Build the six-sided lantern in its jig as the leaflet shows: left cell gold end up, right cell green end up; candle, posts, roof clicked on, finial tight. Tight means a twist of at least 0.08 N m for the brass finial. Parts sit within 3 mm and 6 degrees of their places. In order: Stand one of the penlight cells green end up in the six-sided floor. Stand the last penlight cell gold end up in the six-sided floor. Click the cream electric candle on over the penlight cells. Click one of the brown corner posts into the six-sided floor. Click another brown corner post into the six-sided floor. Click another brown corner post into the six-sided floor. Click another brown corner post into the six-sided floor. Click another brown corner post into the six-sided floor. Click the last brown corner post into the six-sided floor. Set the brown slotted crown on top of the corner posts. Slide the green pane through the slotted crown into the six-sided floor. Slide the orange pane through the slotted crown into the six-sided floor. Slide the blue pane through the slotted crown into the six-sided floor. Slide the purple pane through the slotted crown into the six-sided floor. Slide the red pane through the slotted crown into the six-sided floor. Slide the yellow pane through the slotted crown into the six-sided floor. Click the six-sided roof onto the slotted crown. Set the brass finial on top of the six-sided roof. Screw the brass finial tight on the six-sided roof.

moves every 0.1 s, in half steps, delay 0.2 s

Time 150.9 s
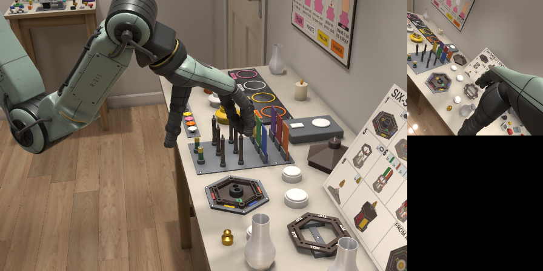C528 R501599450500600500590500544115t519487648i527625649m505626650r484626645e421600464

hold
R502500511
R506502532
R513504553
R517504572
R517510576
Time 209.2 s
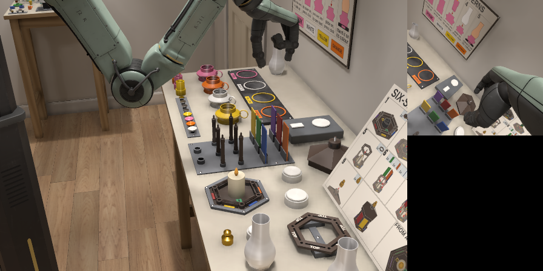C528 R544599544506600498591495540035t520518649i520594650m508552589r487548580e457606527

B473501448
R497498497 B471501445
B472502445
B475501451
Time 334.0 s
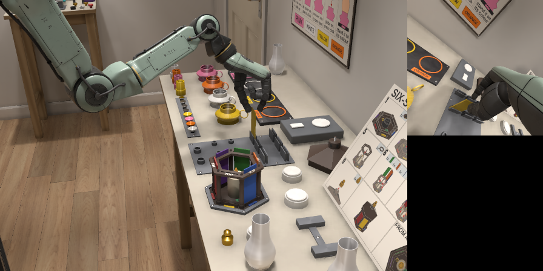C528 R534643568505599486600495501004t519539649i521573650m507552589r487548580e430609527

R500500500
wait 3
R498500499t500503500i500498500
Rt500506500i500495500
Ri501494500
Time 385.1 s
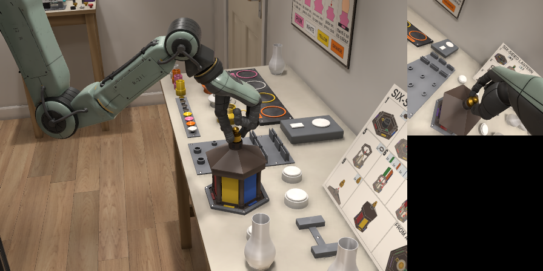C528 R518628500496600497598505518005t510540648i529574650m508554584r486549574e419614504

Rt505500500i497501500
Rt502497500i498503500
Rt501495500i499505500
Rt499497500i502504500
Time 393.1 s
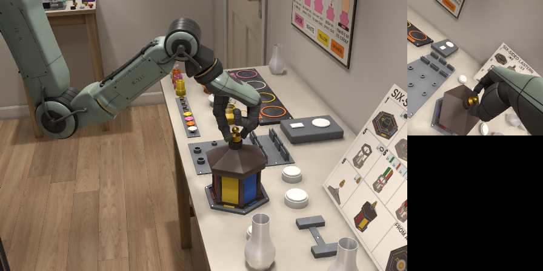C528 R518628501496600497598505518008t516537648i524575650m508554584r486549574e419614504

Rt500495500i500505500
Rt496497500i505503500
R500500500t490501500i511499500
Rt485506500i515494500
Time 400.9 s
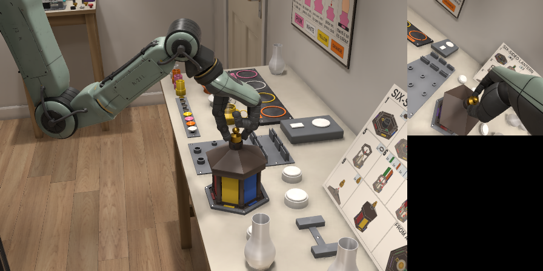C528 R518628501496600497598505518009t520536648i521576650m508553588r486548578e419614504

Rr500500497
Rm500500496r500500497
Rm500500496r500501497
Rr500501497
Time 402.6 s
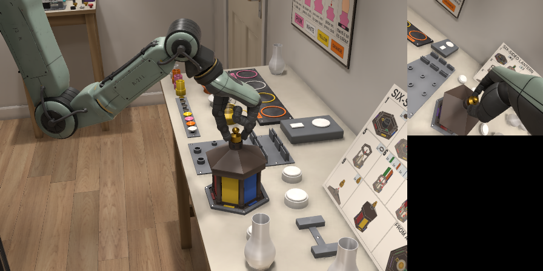C528 R518628501496600497598505518010t520536648i521576650m508554577r486552568e419614504

Rt487502500i512498500
Rt484507500i515493500m500500503r500500502
Rt488509500i511491500r500500502
Rt497509500i504491499
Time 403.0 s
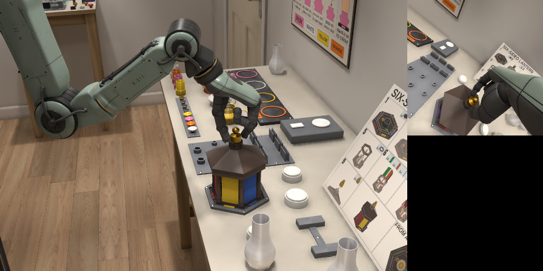C528 R518628501496600497598505518013t510534648i531578650m508554581r486551571e419614504

Rt505511499i496489498m500500501
Rt510512499i493488497r500500501
Rt511507500i494491498m500500501
Ri495492497
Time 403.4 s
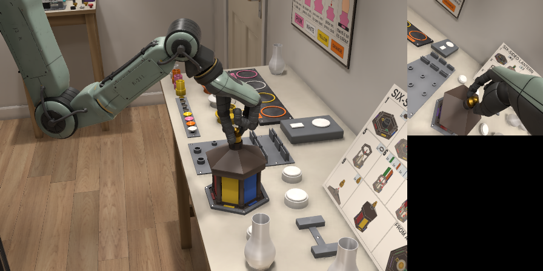C528 R518628501496600497598505518000t504544648i537568650m508554582r486551573e419614504

Rt511506499i494493497m500500501
Rt513506498i494493496r500500501
Rt514506498i493492496
Rt516506497i493492496
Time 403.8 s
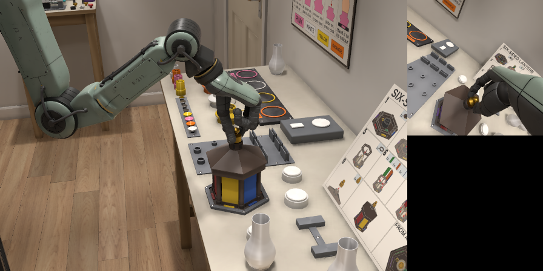C528 R518628501496600497598505518000t505544648i533570651m508554583r486551573e419614504

Rt516508497i493491496
Rt517510497i494491496
Rt516511497i496491497
Rt507511497m500500501
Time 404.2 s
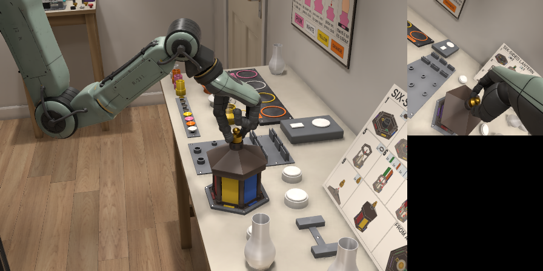C528 R518628501496600497598505519006t511538648i525573650m508554584r486551574e419614504

Rt501503499i499498499
Rt499494501i498507501
Rt500492501i499509501
Ri499507501
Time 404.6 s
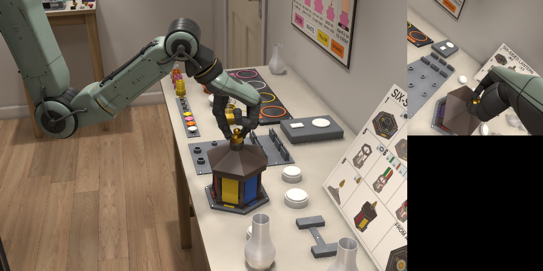C528 R518628501496600497598504518004t522540648i522572649m508554584r486551574e419614504

Rt499496500i500503500
Rt498498500
Ri501501500
Rt500501500i499500500m500500501
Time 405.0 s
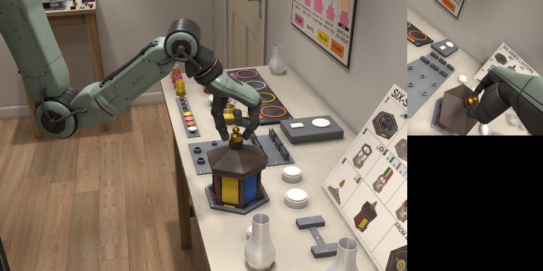C528 R518628500496600497598505518016t521532648i521580650m508554585r486551574e419614504

Rt499500500i499500500m500500502r500498504
Ri499500500m500500502r500498505
Rm500500502
Rt500502500i500497500m500499503
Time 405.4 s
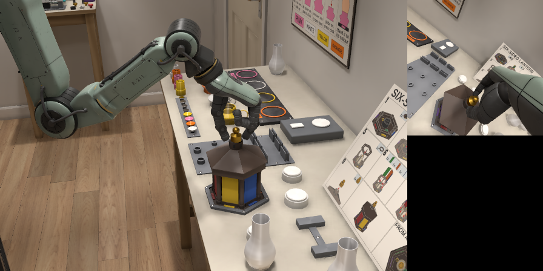C528 R518628501496600497598505518016t520532648i520581650m508554586r486549577e419614504

Rt500504500i500495500r500500501
Ri501495500m500499502
Rt500504500i500497500
Rt500503500i500500499
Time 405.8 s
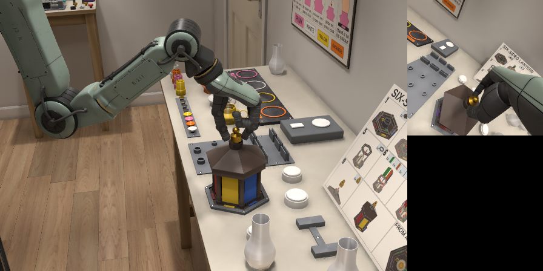C528 R518628501496600497598505518012t520534648i520578650m508553589r486549579e419614504

Rt499500500i500497499
Rt500504499i501492498m500500499r500500499
Rt501508498i502488498m500500496r500500496
Rt501510497i502487497
Rt501510497m500500496r500500496
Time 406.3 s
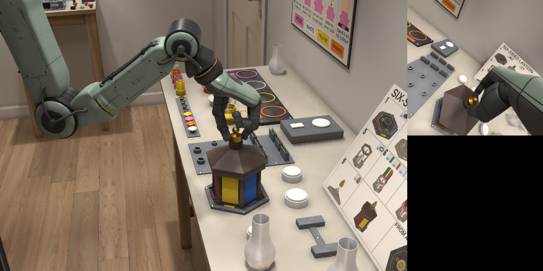C528 R518628501496600497598505518009t519536649i521576650m508553589r486549579e419614504

Rt501511497m500500496r500500497
Rm500500496r500500497
Rm500500496r500501497
hold
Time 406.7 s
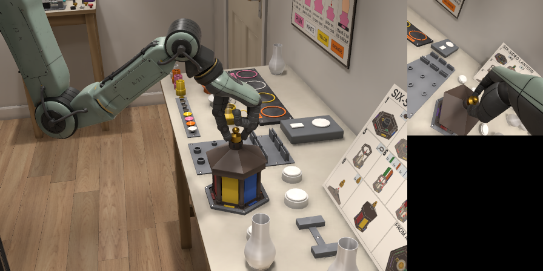C528 R518628501496600497598505518008t520537648i521576650m508553583r486549574e419614504

Rm500500496r500501497
hold
Rm500500497r500501497
Rm500501498
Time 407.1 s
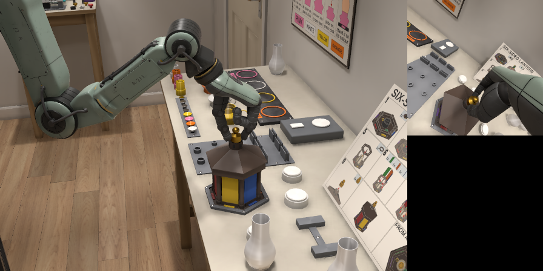C528 R518628501496600497598505518008t520537648i521576650m508553579r486550571e419614504

hold
Rm500501499r500501499
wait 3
Rt501508498i501492498m500500501r500500501
Rt500497500i500503500m500500502r500499502
Rt499495500i501505500m500500503r500499503
Rt493497500i506503500m500500504r500499503
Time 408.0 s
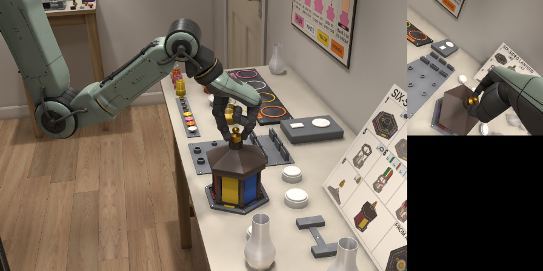C528 R518628501496600497598505518009t520536648i521576650m508554576r486552568e419614504

Rt487501500i512498500r500500503
Rt484507500i515493500m500500503
Rt488509500i511491500r500500502
Rt497510500i504491499
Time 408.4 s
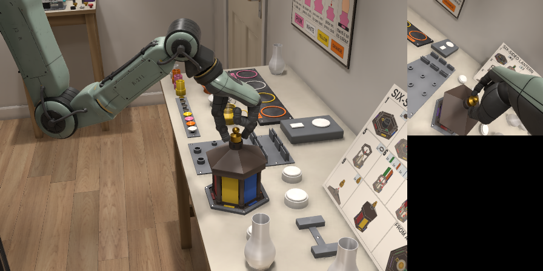C528 R518628501496600497598505518015t515533648i525580650m508554580r486550571e419614504

Rt506511499i497489498m500500501
Rt510512499i493488497r500500501
Rt511507499i494491497m500500501
Ri494492497
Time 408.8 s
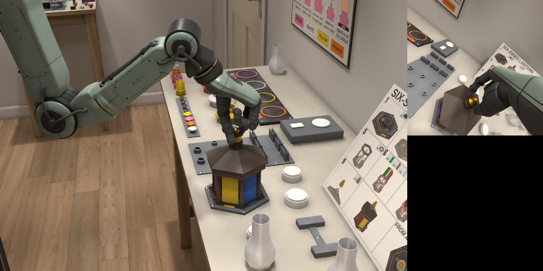C528 R518628501496600497598505518000t504544648i537569650m508554582r486550573e419614504

Rt511506499m500500501
Rt512506498i494492496r500500501
Rt513506498i493492496
Rt515506498i493492496
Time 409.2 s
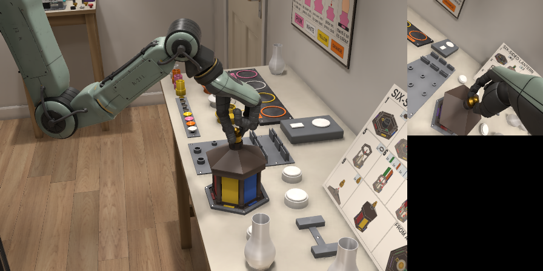C528 R518628501496600497598505518000t505544648i534570651m508554583r486550574e419614504

Rt516507498i493491497
Rt517509498i494491497
Rm500500501
Rt507511497i498490497
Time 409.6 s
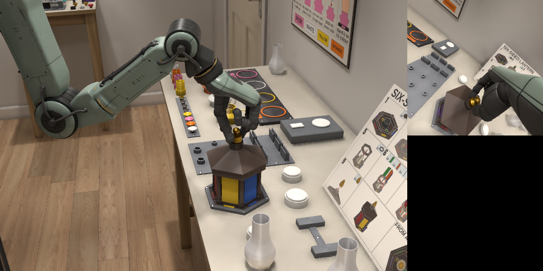C528 R518628501496600497598505519004t507539647i527572650m508554584r486550575e419614504

Rt501503499i499498499
Rt498494500i499507500
Rt499492500i500509500
hold
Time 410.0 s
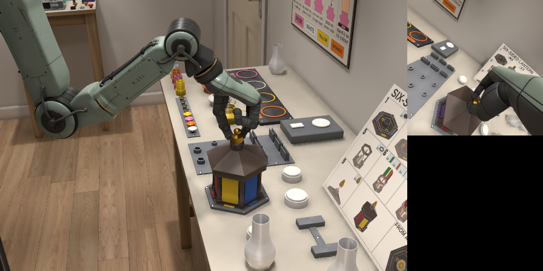C528 R518628501496600497598504518004t521540648i522572650m508554584r486550575e419614504

hold
hold
hold
Rm500500501
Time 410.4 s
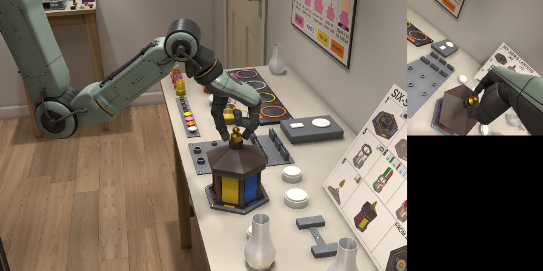C528 R518628500496600497598505518015t519533648i522580650m508554584r486550575e419614504

Rt500500501i499500500m500500502r500498503
Rm500500503r500498505
Ri499500500
R500490500t500497500i499503500
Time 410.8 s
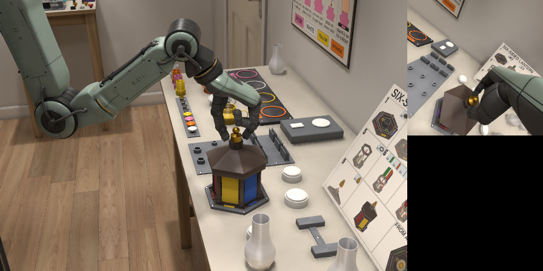C528 R518628501496600497598505518016t519532648i521581650m508554585r486550576e419614504

R500474500m500499501
R500454500t500496500i499503500m500499501
R500436500m500499501
R500424500m500499501
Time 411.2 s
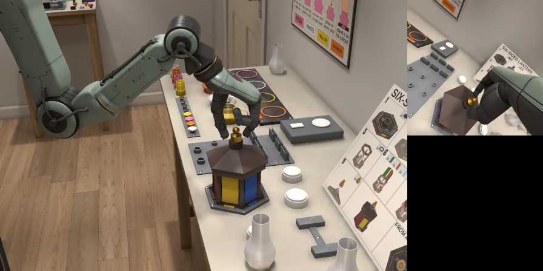C528 R518625501496600497598505518019t519530649i520583650m508554588r486548580e420613504

R500420500
R500430500
R500446500
R500466500
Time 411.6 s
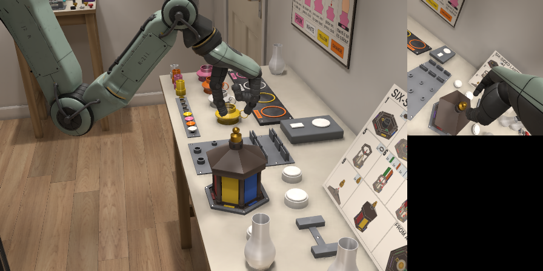C528 R517610501496600497598504518021t519528649i520584650m508552589r486548580e430611502

R500486500
hold
R500500500
hold
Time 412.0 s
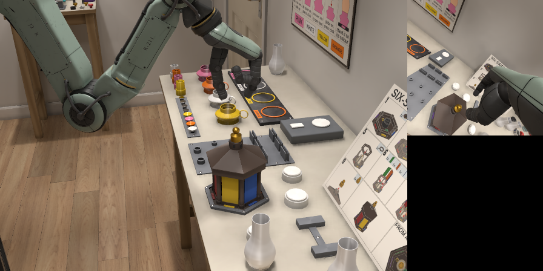C528 R518602500496600497598504518021t519528649i520584650m508552589r486548580e436608501

hold
hold
hold
hold
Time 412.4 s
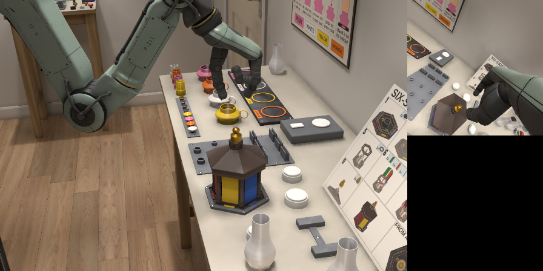C528 R518602500496600497598505518021t519528649i520584650m508552589r486548580e436608501

hold
hold
hold
hold
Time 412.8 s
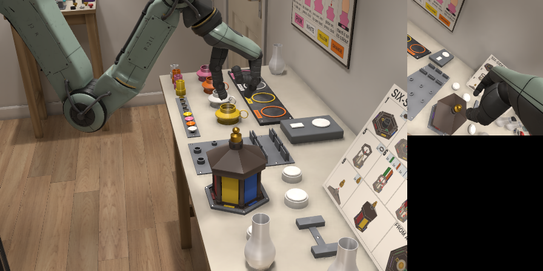C528 R518602500496600497598505518021t519528649i520584650m508552589r486548580e436608501

done
